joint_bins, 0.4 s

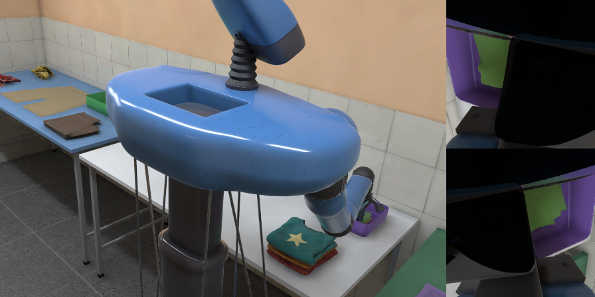R joints -12 38 61 -1 -83 -74, 703 -86 40, 28 5 -96, 96 -7 27, 9. L joints -18 44 50 0 -78 -77, 710 10 38, 27 -9 -96, -96 7 -27, 3. Torso joints 616. Base. Camera -750 -633 953, 69 60 -40, 67 -74 5

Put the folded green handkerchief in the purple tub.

128 129 126 128 130 128 65 129 132 121 129 130 126 43 128 128 128 128
